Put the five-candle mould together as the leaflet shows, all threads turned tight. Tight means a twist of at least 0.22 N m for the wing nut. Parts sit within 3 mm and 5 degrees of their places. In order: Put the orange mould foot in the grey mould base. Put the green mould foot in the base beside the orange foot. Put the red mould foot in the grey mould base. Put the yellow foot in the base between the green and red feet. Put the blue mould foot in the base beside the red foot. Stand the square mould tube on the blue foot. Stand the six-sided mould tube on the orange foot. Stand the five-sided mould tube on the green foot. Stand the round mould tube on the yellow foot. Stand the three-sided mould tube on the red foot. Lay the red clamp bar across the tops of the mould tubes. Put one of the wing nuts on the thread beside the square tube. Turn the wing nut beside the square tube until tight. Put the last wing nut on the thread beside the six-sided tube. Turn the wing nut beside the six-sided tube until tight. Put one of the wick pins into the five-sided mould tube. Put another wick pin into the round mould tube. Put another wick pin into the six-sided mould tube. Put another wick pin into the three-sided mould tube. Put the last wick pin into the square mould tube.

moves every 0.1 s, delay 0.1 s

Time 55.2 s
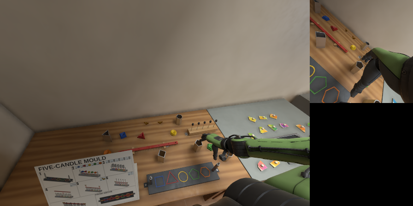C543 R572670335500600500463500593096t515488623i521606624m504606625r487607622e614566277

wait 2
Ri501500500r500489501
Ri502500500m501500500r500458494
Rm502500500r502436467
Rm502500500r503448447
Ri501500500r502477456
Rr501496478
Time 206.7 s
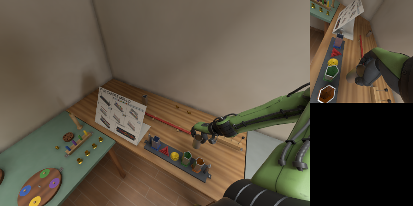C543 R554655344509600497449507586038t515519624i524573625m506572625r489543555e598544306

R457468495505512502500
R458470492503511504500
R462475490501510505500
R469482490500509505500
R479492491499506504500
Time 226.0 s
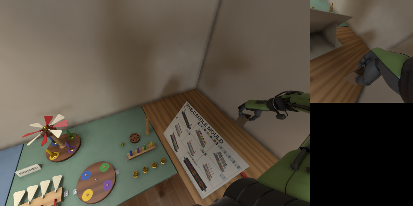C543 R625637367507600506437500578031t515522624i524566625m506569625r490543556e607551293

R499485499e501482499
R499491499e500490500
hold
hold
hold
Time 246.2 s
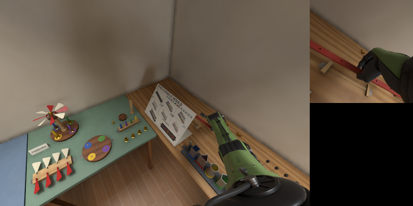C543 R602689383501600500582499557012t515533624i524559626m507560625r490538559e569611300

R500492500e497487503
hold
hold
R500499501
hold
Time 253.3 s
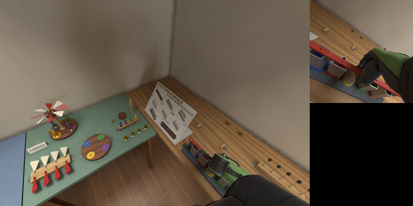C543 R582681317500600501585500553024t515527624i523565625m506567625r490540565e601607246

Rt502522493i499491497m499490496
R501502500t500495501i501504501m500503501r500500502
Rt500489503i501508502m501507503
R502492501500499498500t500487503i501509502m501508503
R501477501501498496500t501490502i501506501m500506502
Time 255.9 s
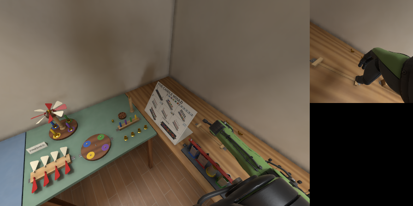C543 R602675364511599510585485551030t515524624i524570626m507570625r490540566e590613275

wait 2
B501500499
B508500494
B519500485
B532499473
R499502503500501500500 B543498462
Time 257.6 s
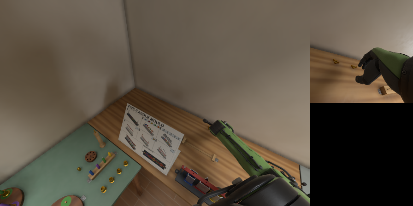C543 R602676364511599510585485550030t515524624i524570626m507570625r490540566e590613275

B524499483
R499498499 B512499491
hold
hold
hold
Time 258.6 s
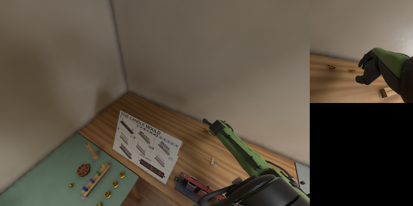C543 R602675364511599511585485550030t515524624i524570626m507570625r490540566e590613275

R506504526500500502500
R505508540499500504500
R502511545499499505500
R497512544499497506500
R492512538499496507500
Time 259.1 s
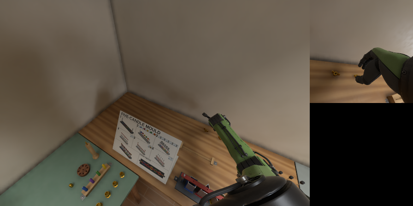C543 R603679380505599509585491551030t515524624i524569626m507570625r490540566e576614293

R488512530499496506500
R488512521500496506500
R491511512501497504500
R494509505501498503500
R497506501
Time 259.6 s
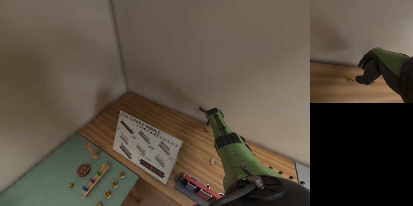C543 R597686393494599508582500557030t515524624i524569626m507570625r490540566e565608308

R499502500
hold
hold
R500502499
R500508499e501509499
R500516500e501518498
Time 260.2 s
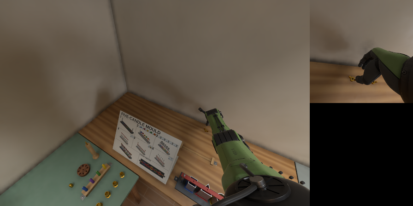C543 R597687393493599509582500557030t515524624i524569626m507570625r490540566e564608309

R500524501e500523501
R500528501e497521504
R500528501e497521504
R500526500e499522502
R500523501e500523500
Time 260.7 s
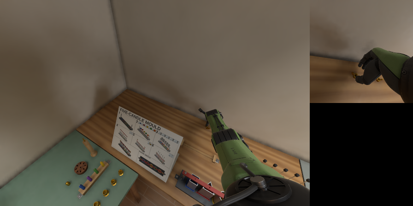C543 R597688393493599509582501557030t515524624i524569626m507570625r490540566e563607310

R500522500e501524499
R500518500e503527495
R500511500e503519495
hold
hold
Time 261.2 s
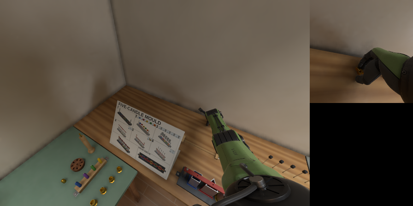C543 R597686393494599509582500557030t515524624i524569626m507569625r490540566e564608308

hold
hold
Ri500498500m500499500
Rt500505500i500494500m500495500
hold
Ri500494500m500495500
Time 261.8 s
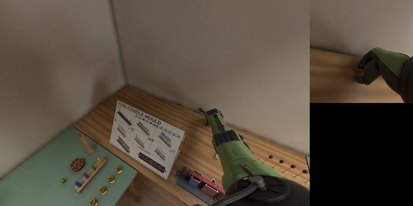C543 R597687393494599509582500557025t515526624i524566626m507567625r490540566e564608308

Rt500504500i500494500m500495500
Rt500504500i500494500m500495500
Rt500504500i500494500m500495500
Rt500504500i500494499m500495500
Rt500499500i500498499m500495500
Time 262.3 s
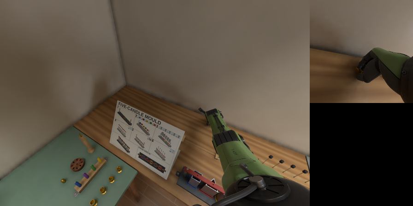C543 R597687393494599509582500557012t515532625i524558626m507560625r490540566e564608308

Rt500501499i500498499m499500500
Rt501509498i499496499m499498499r500500499
Rt501517495i498493498m499496498r500500497
R500500500i498492497m500495497
Rt501515495i498491497m500494497r500500497
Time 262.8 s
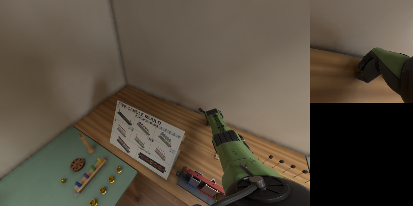C543 R597687393494599509582500557009t515534624i524556626m506558625r490540564e564608308

Rr500500497
Rt502515495m500493497
Rr500500497
Rr500501497
R500498500
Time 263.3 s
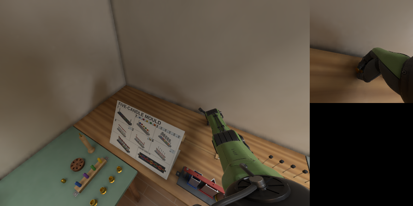C543 R597687393494599509582500557008t514534624i524556626m506559625r490541559e564608309

R500492500r500501497e500493499
R500483500e500484499
R499474500e502479498
R499470499t503516495r500501499e504480495
R500472499e503479496
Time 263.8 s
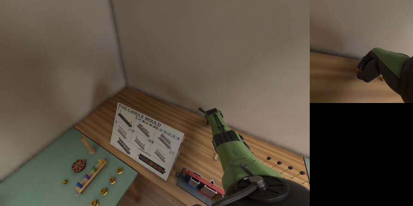C543 R597685393494599509582500557008t515534624i524556626m506559625r490542556e565609307

R501474500e501477498
R500477499e500477500
R500476500e500477500
R500479499e499476501
R500484499e497476505
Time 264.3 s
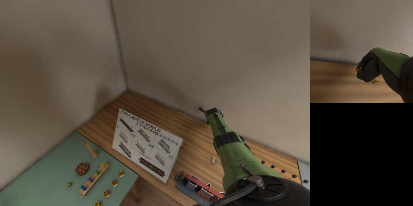C543 R597685393494599509582500557008t515534624i524556626m506559625r490542556e565609307

R499492500e497486503
hold
R500501500
Rt502515495i498490496r500501500
hold
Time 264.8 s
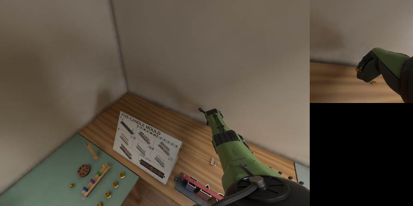C543 R597687393494599509582500557008t515534624i524556626m506559625r490543556e564608308

R501499499
R505498495501501499500
R510498488502502497500
R512497479503502496500
R511495472503502496500
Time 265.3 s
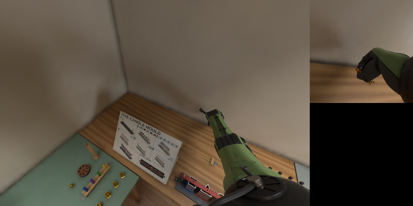C543 R600686389497599510583497555008t515534624i525556625m506559625r490543556e570612300

R504493466504502496500
R496491463503500497500
R488491460502499498500
R482491457502498499500
R477492456501498500500
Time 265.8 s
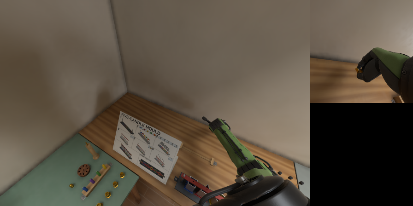C543 R598682369503599516583488554008t515534624i525555625m506559625r490543556e586616276

R475492456500497501500
R473492457499497502500
R473492457499497502500
R473492457499497503500
R473492457498497504500
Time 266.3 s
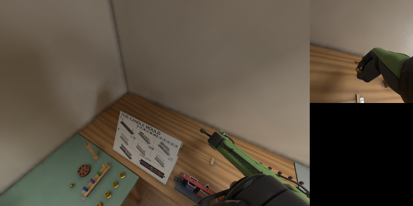C543 R587677348500599516581490558008t515534624i525555625m506559625r490543556e598610259

R475492461498498504500
R478493465498498503500
R483494473498499503500
R488496481498499502500
R493498490
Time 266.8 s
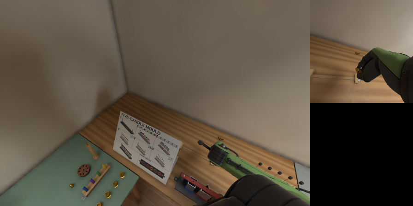C543 R576673330494599513579496561008t515534624i525555625m506559625r490543556e603604252

hold
Rt503515495m499492496
hold
hold
hold
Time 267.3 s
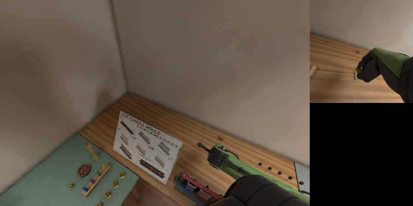C543 R576673328494599512579497561008t515534624i525555625m506558625r490543556e603604251

B498500502
B493500511
B484500524
B475499538
R499499499 B467499550
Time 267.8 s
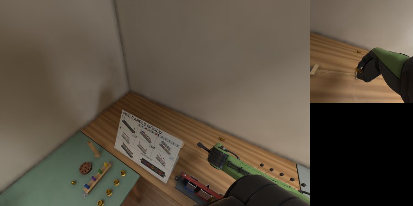C544 R576673328494599512579497561008t515534624i525555625m506558625r490543556e603604250

B460498560
B454497568
B450497576
B448496578
B447496579
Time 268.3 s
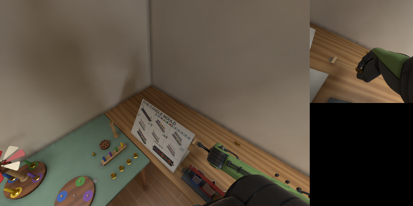C543 R575673329494599512579497561008t515534624i525555625m506558625r490543556e603605251

B448496578
B451496572
B455497567
B461497557
B468498547
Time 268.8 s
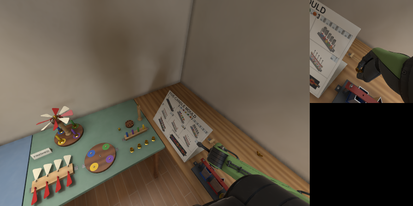C543 R575673329494599512579497561008t515534624i525555625m506558625r490543556e603605252

B476499536
B485499522
R500501500 B493499511
Ri497490496
hold
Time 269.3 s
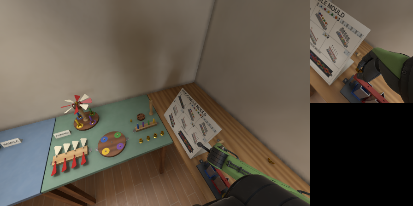C543 R575673329494599512579497561008t515534624i524555625m506558625r490543556e603604251

R500500500
hold
hold
R500501500 B500500500
R500505500e500506500
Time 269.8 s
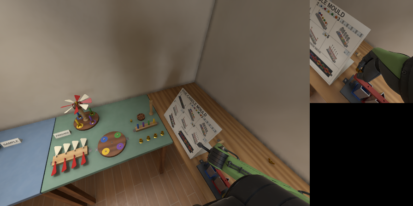C543 R576673329494599512579497561008t515534624i524556625m506558624r490543556e603604251

R499508500e500509500
R499506500
hold
hold
hold
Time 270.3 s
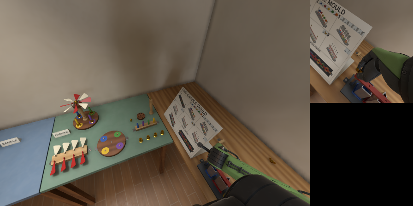C543 R575673329494599512579497561008t515534624i524556625m506558624r490543556e603604251

R502500497
R503500494
R503500495
Rt501515495
hold
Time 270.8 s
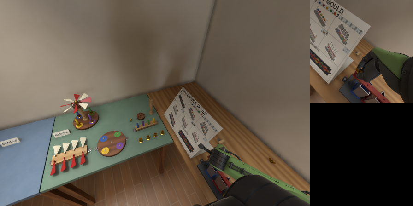C543 R576673327494599512579497561008t515534624i524556625m506558624r490543556e604602251

hold
hold
R500502500
R500507500e501506500
R499512500e502511500
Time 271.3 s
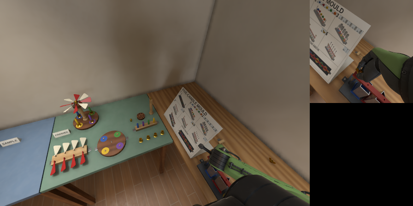C543 R577673327494599512579497561008t514534624i524555625m506558625r490543556e604602251

R499512500e502512500
hold
hold
R500501499500500501500
hold
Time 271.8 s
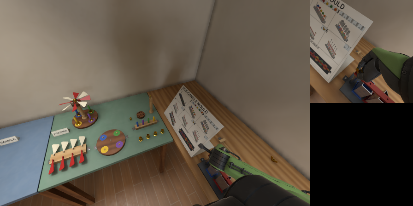C543 R576673327494599513579497561008t514534624i524555625m506559624r490543556e605602251

hold
R500501500500504500500
R500501500499509500500
R500501500499514500500
R500501500499516500500
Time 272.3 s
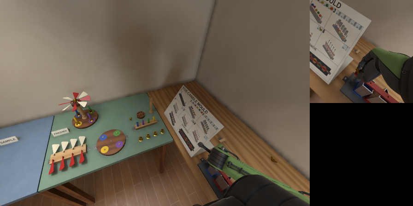C543 R576673327495599513587498550008t513534624i524555625m506559625r490543556e602606251

R500501499500518501500t504515495m500492497
R500501500500519501500
R500501500499519501500
R500501500499518500500
R500501500499518500500t506515495i497490496
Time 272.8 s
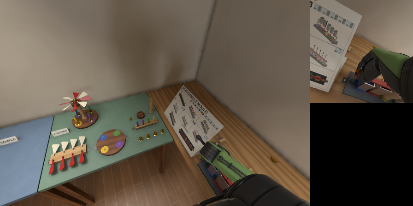C543 R576673327498599514597499523008t513534624i524555625m506559625r490543556e593615253

R500501500500518500500
R500501500500517500500
R500501500500515500500
R500501500500512500500
R500501500500508500500
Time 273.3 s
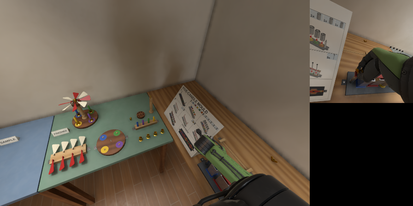C543 R577673327502599514600499496008t514534624i523555625m506559625r490543556e587621257

R500501500500504500500
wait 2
Rt503508498i499495498m500496498
Rt499500500i500499500m500499500
Rt500498500i500501500m500502500
Rt500497500i500503500m500503500
Rt501496500i500504500m500504500
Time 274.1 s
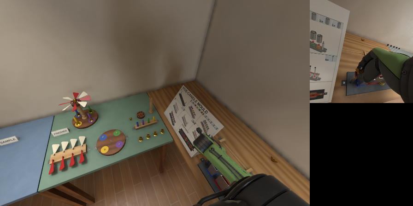C543 R577673327502599514600499493013t513531624i524558626m506561625r490543556e586621258

Rt501493500i501512500m500508500r500499502
Rt501491500i500515499m500510500r500499505
Rt501493500i500512499r500499505
Ri499505500r500499505
Rt501498500r500499505
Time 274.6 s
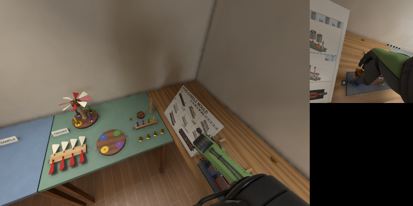C543 R577673327502599513600499493035t514522624i524572625m506572625r490542561e586621258

Rr500499504
Rr500499503
hold
hold
R503497500500500499500t500498500i500502500m500503500
R506494500500499498500
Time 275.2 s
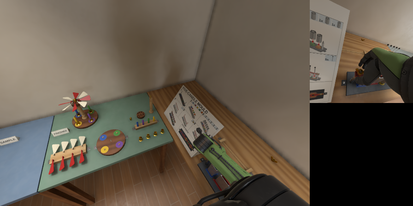C543 R577673327503599513600498493036t515521624i523572625m506572625r490540566e586621258

R508495505500500497500
R509498509500501498500
R511499510500502498500
R513499508499502497500
R514499503498501496500
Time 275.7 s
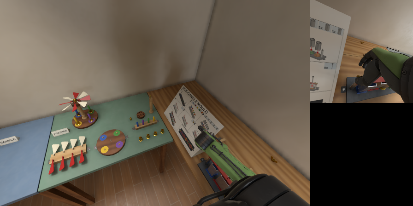C543 R582671331508599513599494491042t514517624i523574625m506575625r490540566e587619261

R515499498497500496500
R513499493496499496500t502504500
R511499489496498496500t502505500
R506499486496497497500t501506500
R501500484495496499500t499507500
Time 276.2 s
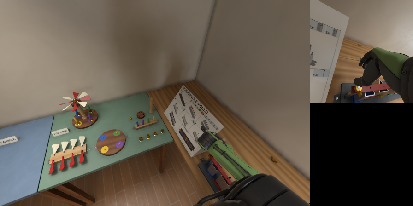C543 R588671327513599507599487495042t519517625i523574625m506575625r490540566e591617260

R495501485496496500500t497506499
R491501487497496502500t495505499
R487501490498497503500t493503499
R485501494498497504500t491499500
R485502500500498504500t491495501
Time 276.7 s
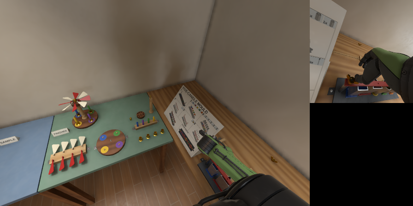C543 R583671323510599503599490500032t516527623i523574625m506575625r490540566e590618257

R486501507501499504500t494492501
R489501511502501503500t497491501
R494501514502502502500t500492501
R499500515501503501500t503493501
R504500514500503499500t505495501
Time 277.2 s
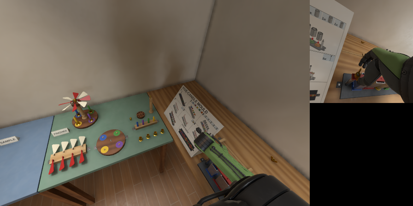C543 R579672329506600505600494498041t509518624i523574625m506575625r490540566e586621261

R509499512500503498500t506496500
R512499509500502497500t507499500
R515499503499501496500t507502500
R515499498497501496500t507504500
R514500493496500496500t505506500
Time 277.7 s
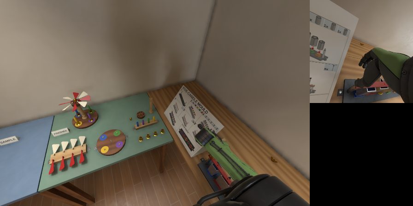C543 R585671331511599503599490495047t515512625i523574625m506575625r490540566e587619264

R510500490497498497500t503508500
R506500486497497498500t501509499
R502500485497496499500t499509499
R496500484497496500500t496508499
R491500486498496501500t494506500
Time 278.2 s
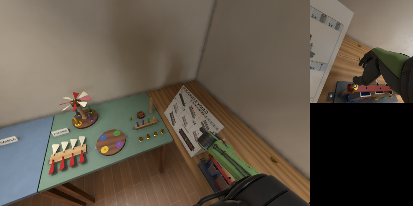C543 R587671325513599499599487501039t522520624i523574625m506575625r490540566e590617260

R487501489499497503500t492504500
R485501494500498503500t490498500
R485502499501499504500t489493501
R486502504502500504500t491490501
R489501510503501503500t495489501
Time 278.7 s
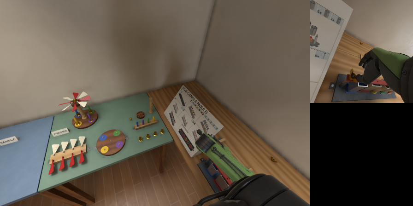C543 R580672324508600500600492503033t511526623i523574625m506575625r490540566e587620259

R493500513503503502500t499490501
R499501514502504501500t502491501
R503500514502504500500t504493501
R508500512501504498500t506496500
R512499508501503497500t507499500
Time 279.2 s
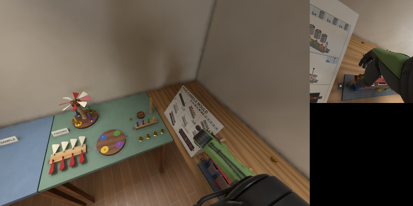C543 R581672331507600503600493497045t509514624i523574625m506575625r490540566e585621263

R515499503500502496500t507502500
R515499498499501496500t507504500
R514499494498500496500t506506500
R511500490497499497500t504508500
R506500486496497498500t501510500
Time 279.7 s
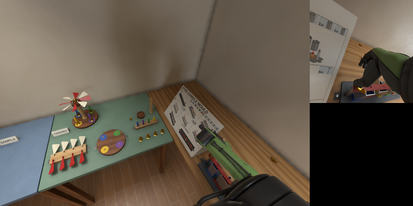C543 R587671329512599501599488496047t518512625i523574625m506575625r490540566e588619263

R502500485496496499500t499510500
R497500484497496500500t496509499
R492500485498496501500t493506499
R488501489499497502500t492504499
R485501493500498504500t490499500
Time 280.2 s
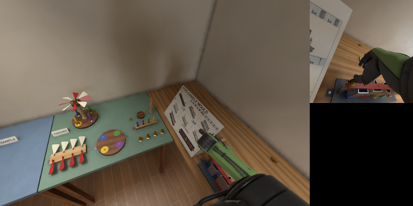C543 R585671324512599499599488502032t521527623i523574625m506575625r490540566e589618259

R484502498501499504500t490495501
R485502503501500504500t491491501
R489501509502501503500t495489501
R493501513503502502500t499490501
R499501515503503501500t501492501
